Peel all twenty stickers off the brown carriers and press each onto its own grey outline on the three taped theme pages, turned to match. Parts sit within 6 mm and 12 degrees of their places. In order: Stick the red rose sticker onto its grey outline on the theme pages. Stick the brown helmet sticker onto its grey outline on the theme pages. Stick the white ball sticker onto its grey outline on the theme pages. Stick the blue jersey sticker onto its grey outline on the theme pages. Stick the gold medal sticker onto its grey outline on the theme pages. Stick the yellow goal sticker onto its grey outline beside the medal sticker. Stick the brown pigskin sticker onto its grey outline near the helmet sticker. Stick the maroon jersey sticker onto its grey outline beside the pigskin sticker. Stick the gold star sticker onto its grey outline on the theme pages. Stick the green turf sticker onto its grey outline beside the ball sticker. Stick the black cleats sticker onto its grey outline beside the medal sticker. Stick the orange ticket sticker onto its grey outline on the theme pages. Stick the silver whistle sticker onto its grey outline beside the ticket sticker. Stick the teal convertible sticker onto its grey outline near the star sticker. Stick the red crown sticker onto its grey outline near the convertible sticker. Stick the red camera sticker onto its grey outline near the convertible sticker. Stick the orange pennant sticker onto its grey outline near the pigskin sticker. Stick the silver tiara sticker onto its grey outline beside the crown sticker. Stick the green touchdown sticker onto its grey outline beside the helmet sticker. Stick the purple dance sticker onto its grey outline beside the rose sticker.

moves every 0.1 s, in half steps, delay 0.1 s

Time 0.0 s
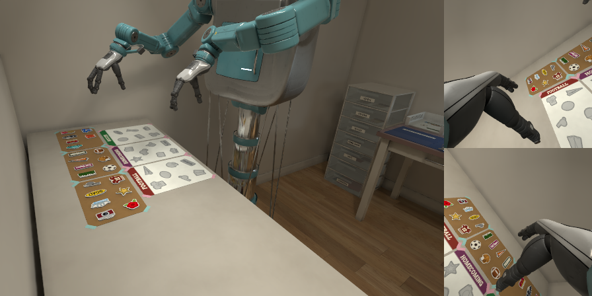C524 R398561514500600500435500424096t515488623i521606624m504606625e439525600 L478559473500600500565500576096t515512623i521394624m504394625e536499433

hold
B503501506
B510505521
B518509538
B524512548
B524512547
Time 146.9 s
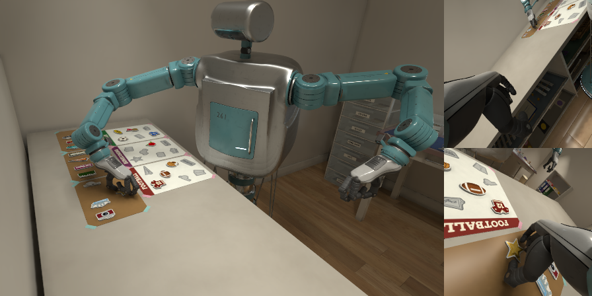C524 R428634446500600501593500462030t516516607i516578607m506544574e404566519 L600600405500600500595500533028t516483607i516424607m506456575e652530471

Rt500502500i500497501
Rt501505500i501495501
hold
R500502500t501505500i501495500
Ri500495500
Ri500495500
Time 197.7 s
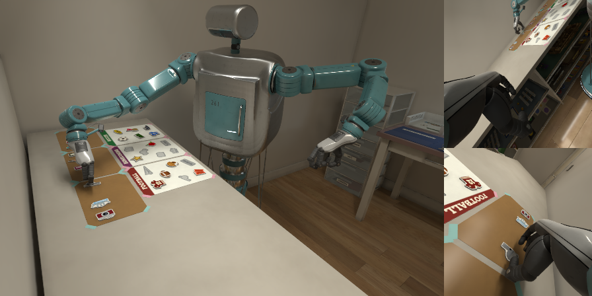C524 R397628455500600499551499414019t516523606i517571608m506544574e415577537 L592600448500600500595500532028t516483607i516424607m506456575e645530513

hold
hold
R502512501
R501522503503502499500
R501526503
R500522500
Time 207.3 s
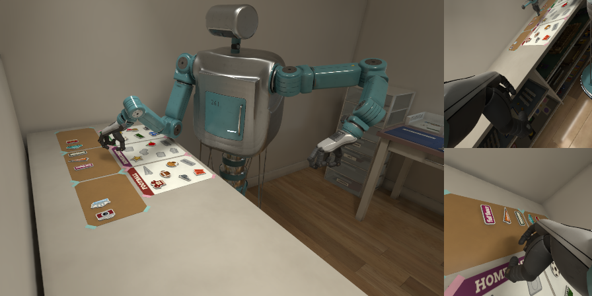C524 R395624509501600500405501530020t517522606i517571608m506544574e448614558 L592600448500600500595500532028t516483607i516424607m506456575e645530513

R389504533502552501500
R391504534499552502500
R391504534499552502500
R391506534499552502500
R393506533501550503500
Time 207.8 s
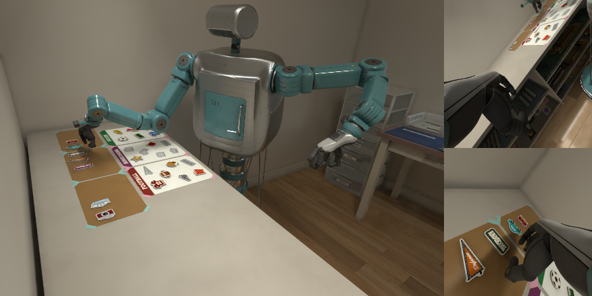C524 R365626518501600500430501571020t517522606i517571608m506544574e434604549 L592600448500600500595500532028t516483607i516424607m506456575e645530513

R407506529501542503500
R424506522499534502500
R449506514499524502500
R470506508499514502500
R486504504
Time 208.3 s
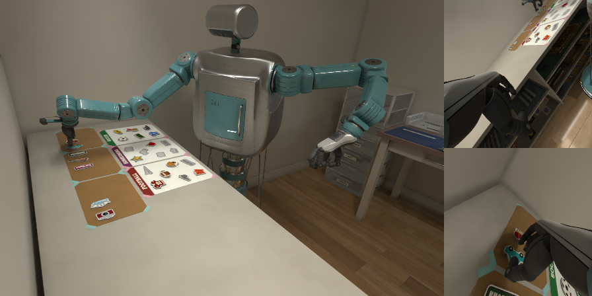C524 R346628525501600500457500590020t517522606i517571608m506544574e418587542 L592600448500600500595500532028t516483607i516424607m506456575e645530513

hold
hold
hold
hold
R500510500
R500520500502502501500
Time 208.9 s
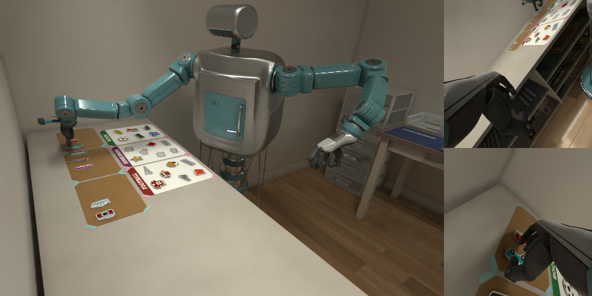C524 R344628525500600500458500591020t517522606i517571608m506544574e417585542 L592600448500600500595500532028t516483607i516424607m506456575e645530513

R500524500
R498520499
R500516500
R500512500
hold
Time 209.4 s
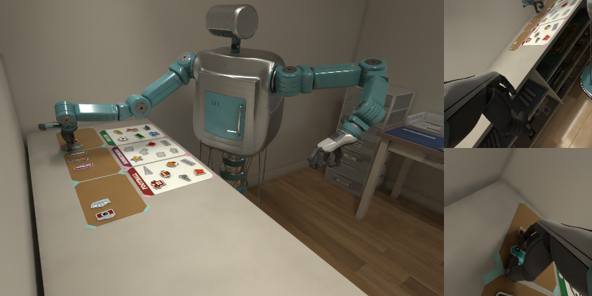C524 R344633525500600500458500591020t517522606i517571608m506544574e417585542 L592600448500600500595500532028t516483607i516424607m506456575e645530513

R500502500
hold
Ri500501500
Rt500503500i500497500
Rt501508500i501492500
Rt501511500i501488500
Ri501495500
Rt500500498i501498498
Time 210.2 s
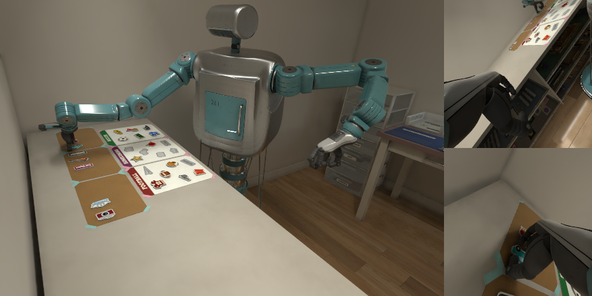C524 R344634525499600500458499591014t517526608i517566609m506544574e417585542 L592600448500600500595500532028t516483607i516424607m506456575e645530513

Rt500504497i501494496m500500497
Rt500508495i502490494
Rm500500497
Rt501511496i502488495m500500497
Rt500511496m500500497
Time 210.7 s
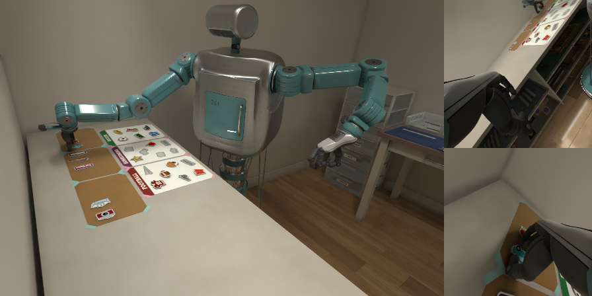C524 R344634525500600500458500591014t518526606i518567608m506544571e417585542 L592600448500600500595500532028t516483607i516424607m506456575e645530513

R502500501m500500497
Rm500500497
R502500501499500502500
R504500501492500512500m500500497
R504500501483500524500
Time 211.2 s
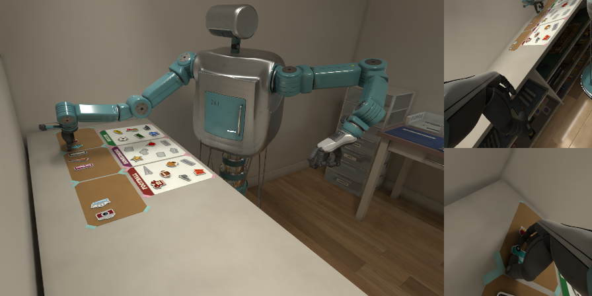C524 R344634525498600499458500591014t518526607i518566608m506544566e417586542 L592600448500600500595500532028t516483607i516424607m506456575e645530513

R506498502479500531500
R505498504479502531500m500501498e542558538
R505500504479502531500
R501500503479502531500t500508497i501493497
R502500501477504530500t500506499i500495499e532540543
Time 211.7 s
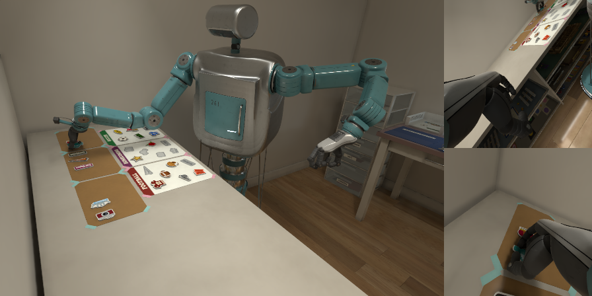C524 R344633525471594480458506591004t518533604i519559605m506545563e428601551 L592600448500600500595500532028t516483607i516424607m506456575e645530513

R504500501479504529500t500502500i500497500
R502502501487502519500t500499501i500499501m500499502
Rm500499504
R498498499m500499504
R500496500
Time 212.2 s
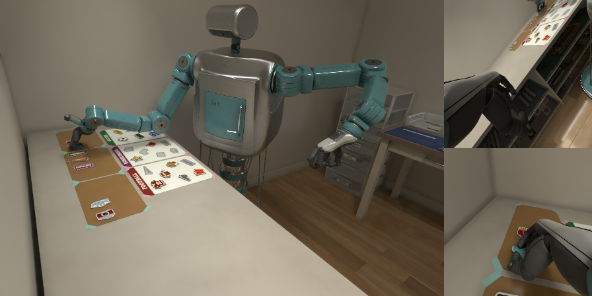C524 R344633525456584470459510590004t518532606i518560608m506544566e434608558 L592600448500600500595500532028t516483607i516424607m506456575e645530513

R500496500t500501499i501496497m500500502
R500496500t500504499i501493497
R500496500
R500494500t500505498i501493497m500500499
Rt500507498i501493497
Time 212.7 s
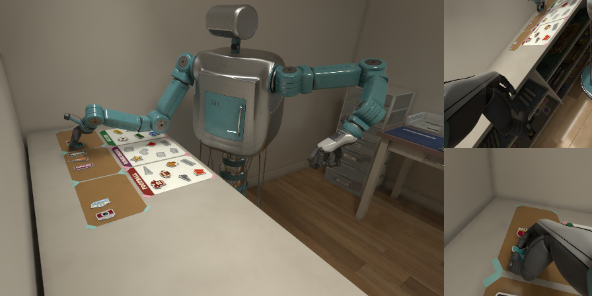C524 R344632525456585470459510590003t518532606i518558608m506544568e434608557 L592600448500600500595500532028t516483607i516424607m506456575e645530513

R500498500t500507497m500501498
R500496500t500507497i501493496m500501498
R500492500t500505498i501495498m500501498
R500490500t500503499i501497499m500500499
R500488500e494496504
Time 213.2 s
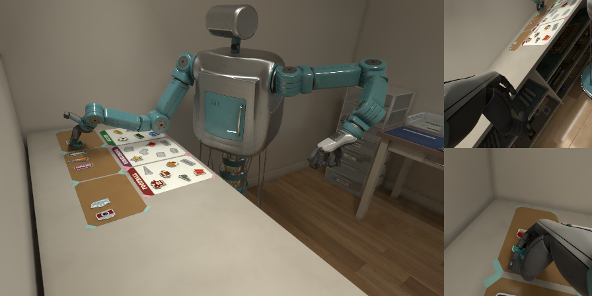C524 R344630525456585470459510590002t518533607i519557608m506545565e434608557 L592600448500600500595500532028t516483607i516424607m506456575e645530513

R498484499i500498499
R501482503500496500500t500502499m500499501
R513484505500478500500i500498499m500499502
R525488507500454500500t500501499m500499503
R539490509500430500500i501498498m500500503
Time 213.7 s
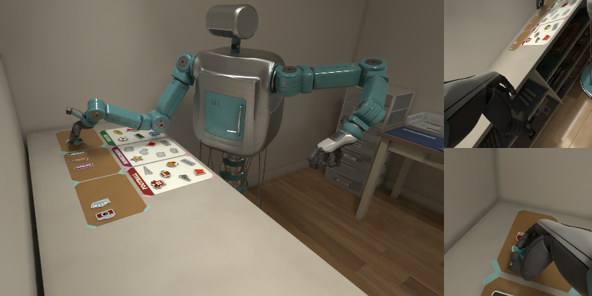C524 R346626525459585465449510585003t518533607i518558609m506544566e433608560 L592600448500600501595500532028t516483607i516424607m506456575e645530513

R547488510500412500500m500500503e519524615
R552488510500404500500i500498498m500500503e507510625
R552490510498402499500i500497499e496494621
R552492508499400497500t500502499i501495498
R551492505498400499500t500503498i501494497m500500499
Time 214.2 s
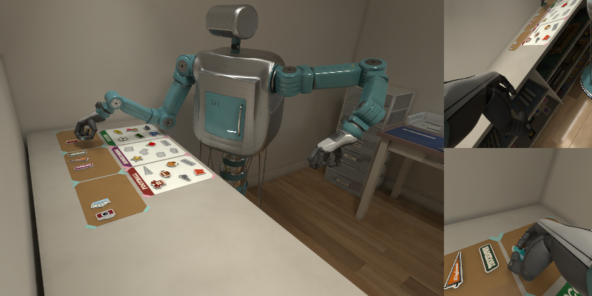C524 R361624527498585447402510520003t518533607i518560609m507543570e437612588 L592600448500600500595500532028t516483607i516424607m506456575e645530513

R551492505498402499500m500500497
R551494505499402497500t500503499
R552494503501402498500i501497498m500501498e453456530
R552496501498402499500e449462506
R556498498498402499500t500502499e446464490
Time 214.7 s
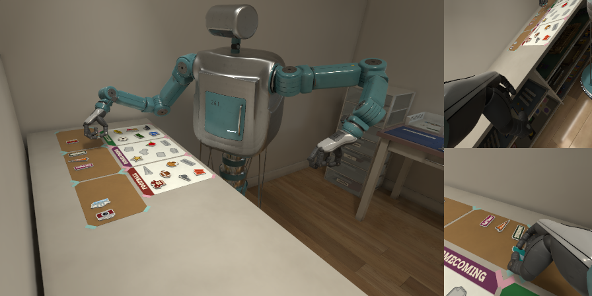C524 R377622528541585467425510435003t518533607i518558608m507544567e428602606 L592600448500600500595500532028t516483607i516424607m506456575e645530513

R556498498501402498500m500500501e443464476
R556498498501402498500e444466461
R558500499501402498500e451470451
R559500500501402498500e452466449
R562500498500402500500m500500501e447452456
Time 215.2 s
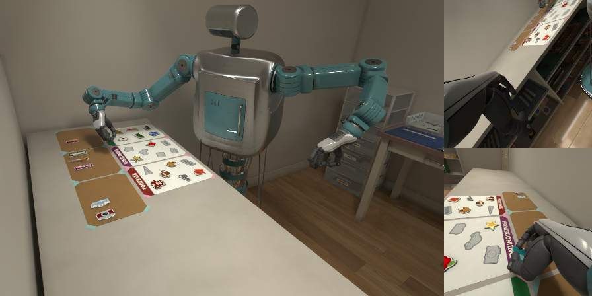C524 R393622530552585512506510401003t518533607i519559608m507544568e414593599 L592600448500600500595500532028t516483607i516424607m506456575e645530513

R562502498500404500500e449444459
R563504501501404498500e456448451
R564506503501404498500e467458444
R566508504500404500500e474466440
R566508504500404500500e481468438
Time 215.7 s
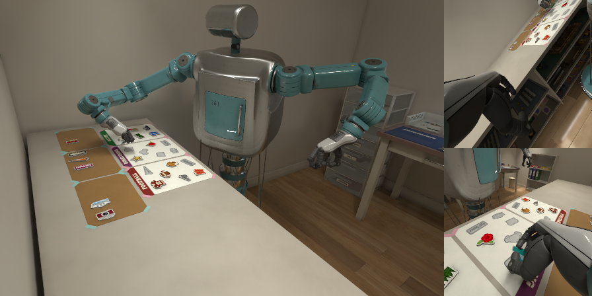C524 R409623532522585549582510444003t518533607i519559608m507544569e402581586 L592600448500600500595500532028t516483607i516424607m506456575e645530513

R566508504500406500500m500500499e486472436
R557508505501418498500e491474442
R547510506501436498500e494478451
R532508505500456500500e497482467
R520506505500474500500e497488478
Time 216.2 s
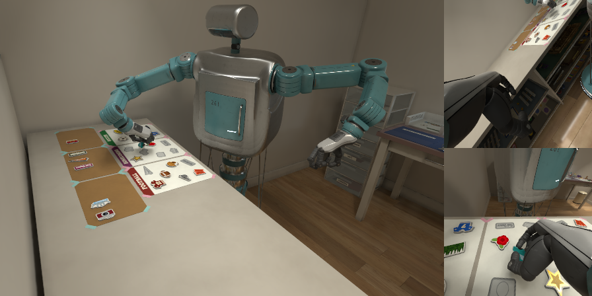C524 R423625533483585551598510515003t518533607i519559608m507544568e398573571 L592600448500600500595500532028t516483607i516424607m506456575e645530513

R509504503500488500500e500492489
hold
hold
hold
hold
R500512500e499498496
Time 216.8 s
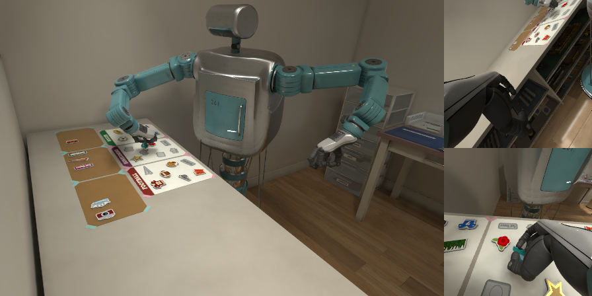C524 R424625533479585549597511523003t518533607i519559608m507544568e398571568 L592600448500600500595500532028t516483607i516424607m506456575e645530513

R500524500e498496493
R500528500e501500492
R500526500
R500520500
R500516500
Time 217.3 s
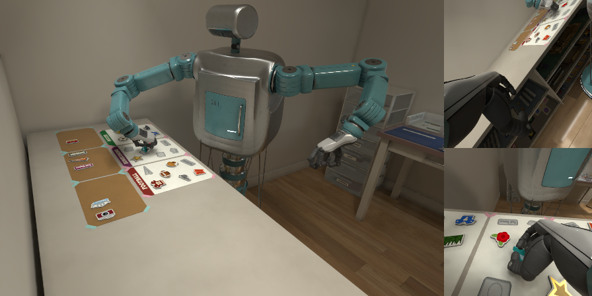C524 R424631533479584549597511523003t518533607i519559608m507544568e398572567 L592600448500600500595500532028t516483607i516424607m506456575e645530513

hold
Rt499503499i500496498
Rt499503499i500495498m500500499
Ri501495497
Ri501496498
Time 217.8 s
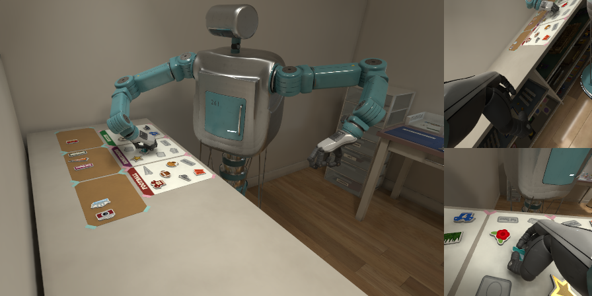C524 R424633533479585549597511523003t518533606i518559609m507544567e399572567 L592600448500600500595500532028t516483607i516424607m506456575e645530513

Rt500501500i500499500
Rt500499500i500501500m500500501
Rt500498500i500501500
Rt500498500i500501499
Rt500498499i500502499
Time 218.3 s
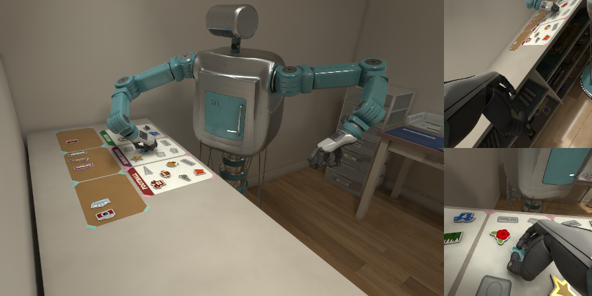C524 R424633533479585549597511523006t519531607i518561609m507544567e399572567 L592600448500600500595500532028t516483607i516424607m506456575e645530513

Rt499495499i499507499m500500501
Rt498491499i498511499m500499504
Rt498490500i499510499m500499505
Rt499496500i500504499
Rt500501500i500499500m500500503
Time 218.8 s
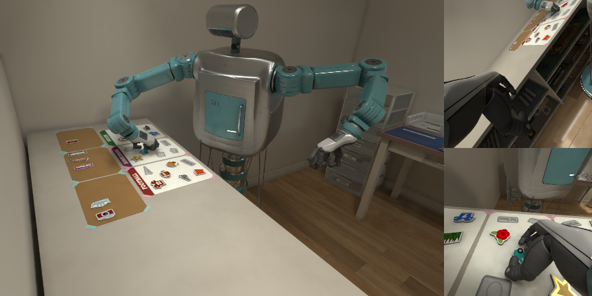C524 R424633533479585549597511523020t517522606i517571608m507543571e399572567 L592600448500600500595500532028t516483607i516424607m506456575e645530513

Rt500503500
hold
R500492500
R500484500t500501500
R500480500
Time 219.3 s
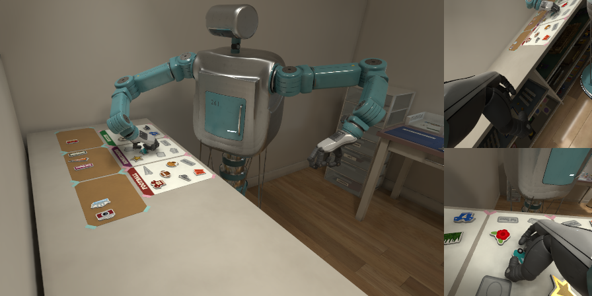C524 R424632533479585549597511523019t517523606i517570608m507543574e399572567 L592600448500600500595500532028t516483607i516424607m506456575e645530513

R500482500
R500484494491498495500
R501488485480498491500
R503490480471498486500
R504492476464498483500
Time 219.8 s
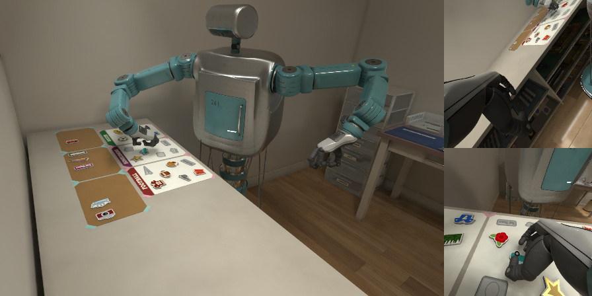C524 R425628531481589543597509523018t517524606i517570608m507543574e397570569 L592600448500600500595500532028t516483607i516424607m506456575e645530513

R505494472460498482500
R505498472462498482500
R504500476465498484500
R502502482472498488500
R502504488482500492500
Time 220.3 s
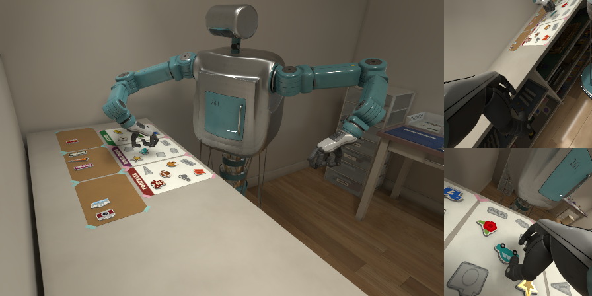C524 R427627523497600508597501524018t517524606i517570608m507543574e396568578 L592600448500600500595500532028t516483607i516424607m506456575e645530513

R503504492487500494500
hold
hold
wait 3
Rt501504500i501495500
R502502501499500502500
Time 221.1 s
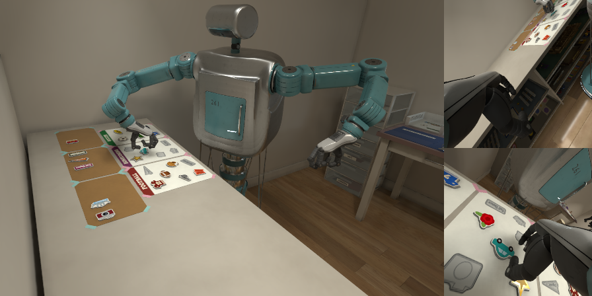C524 R427628521501600500597499524018t517524606i517570608m507543574e396568580 L592600448500600500595500532028t516483607i516424607m506456575e645530513

R504504501i500495500
R502506501t500502500i500495500
R500506500t500502500i501495500
R500508500t500502500i501495500
R500508500t500503500i501495500
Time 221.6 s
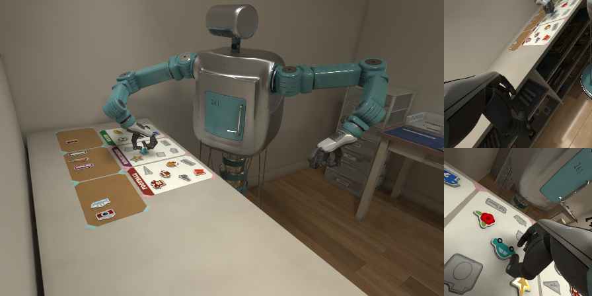C524 R427629521500600500597500524008t518529606i518562608m507543574e396569580 L592600448500600500595500532028t516483607i516424607m506456575e645530513

R500506500t500503500i500495500
R500506500t500504500i500495500
R500508500t500504500i500495500
R500508500t500504500i501495500
R500508500t500503500i501496500
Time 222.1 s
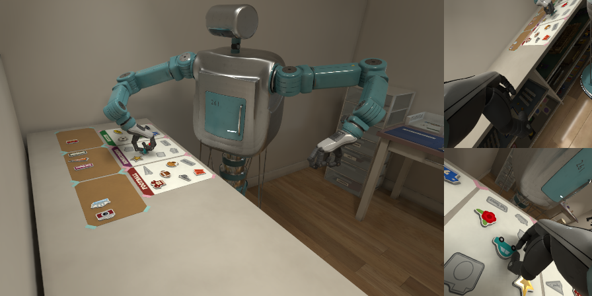C524 R428631521500600500597500524001t518533607i519555608m507543574e396570580 L592600448500600500595500532028t516483607i516424607m506456575e645530513

R500512500t500503500
R500514500t500503500
R500510500t500504500
Rt500504500
R497500501t500504500
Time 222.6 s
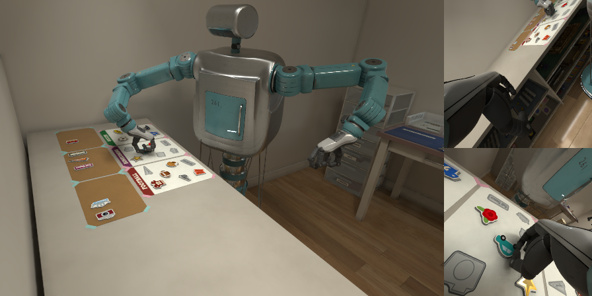C524 R428633521500600499597500524000t518538606i520551607m507543574e397570580 L592600448500600500595500532028t516483607i516424607m506456575e645530513

R497494503t500504500
R490492518t500503498i500497498
R481496529t501506496i501493496m500500497e493480525
R486506523t502508494i502491494
R493514508m500500497
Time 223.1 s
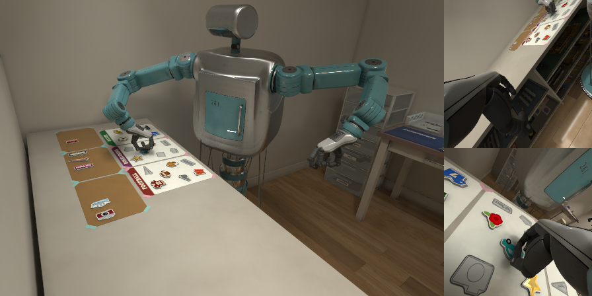C524 R425632525500600500597500524000t517541606i520551607m507543572e396568583 L592600448500600500595500532028t516483607i516424607m506456575e645530513

Rm500500497
Rm500500497
R498500499t501507497i501494497m500500497
R499492502t500501499i500499500m500500497
R498492518m500500497
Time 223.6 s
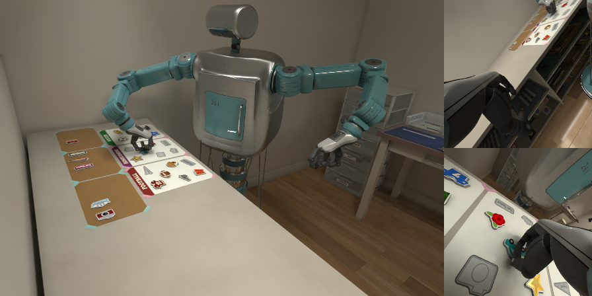C524 R425633526500600500597500524000t517540606i519551607m507543568e396568584 L592600448500600500595500532028t516483607i516424607m506456575e645530513

R496496535t500500499m500501498
R499506527i501499499m500501500
R500514511m500500501
R500512500m500500502
R498506499502500501500
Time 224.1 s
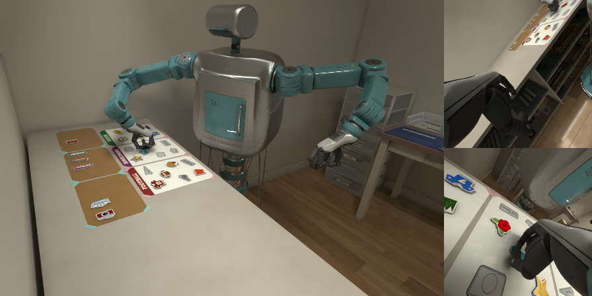C524 R424633531500600499597500524000t517539605i520551606m507544566e396566588 L592600448500600500595500532028t516483607i516424607m506456575e645530513

R497498501t501505498i500497499
R497490501t501508496i500494497m500500499
R500482500t502509496i501493496m500500497
R501480498
R501488498i502492496m500500497
